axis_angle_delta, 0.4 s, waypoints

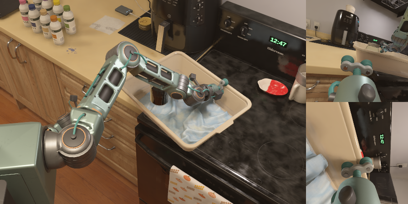R 482 -815 91, 51 -80 -32, 17 -27 95, 0. L 493 -318 75, 55 -82 12, -83 -56 0, 0. Camera -547 -385 1127, 68 -9 -73, -12 -99 0

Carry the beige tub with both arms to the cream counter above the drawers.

right position: -0.7 6.2 -0.1; rotation: 0.38 -0.56 0.74 0.1
left position: 0.9 -1.2 -0.1; rotation: 0.64 0.66 0.39 0.1
